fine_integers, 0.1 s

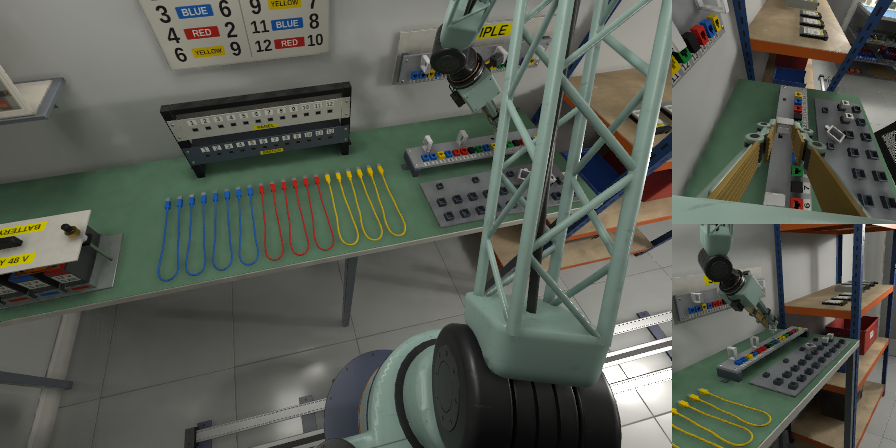R 704 -466 968, -2 -69 -72, -100 1 1, 31. Base. Camera 48 195 1579, 53 -12 -84, -22 -98 0
70428,-46598,96753,17570,-17752,6992,3056,0,0,0

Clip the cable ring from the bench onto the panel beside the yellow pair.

70581,-46836,95353,17583,-17619,7253,2282,-4,6,0
